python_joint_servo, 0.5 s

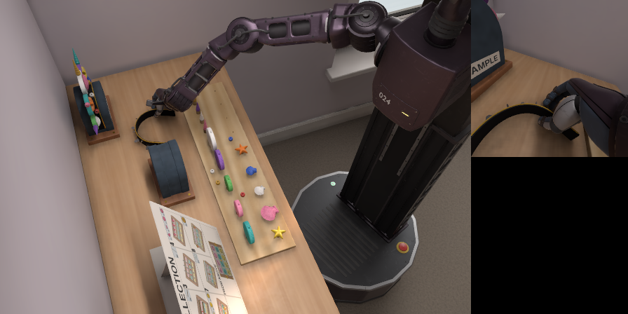R joints 65 56 -115 49 56 -54 154, 455 -595 24, 35 -20 -92, -50 -87 0, 22, tips 12 22 104, 20 55 105, 5 57 105, -9 34 51, -19 34 47. Torso joints 696. Base. Camera 868 292 1215, -35 -41 -84, -77 64 0
arm.servo_j([1.135, 0.970, -2.001, 0.861, 0.972, -0.946, 2.683])
arm.gripper.move(0.022)
arm.move_thumb(0.012, 0.022, 0.104)
arm.move_index(0.020, 0.055, 0.105)
arm.move_middle(0.005, 0.057, 0.105)
arm.move_ring(-0.009, 0.034, 0.051)
arm.move_little(-0.019, 0.034, 0.047)
torso.move(0.696)
base.move(0.000, 0.000, 0.000)

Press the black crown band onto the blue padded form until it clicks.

arm.servo_j([1.170, 1.006, -1.998, 0.922, 0.953, -0.980, 2.684])
arm.move_thumb(0.013, 0.022, 0.104)
arm.move_index(0.020, 0.056, 0.105)
arm.move_ring(-0.009, 0.034, 0.055)
arm.move_little(-0.018, 0.033, 0.049)
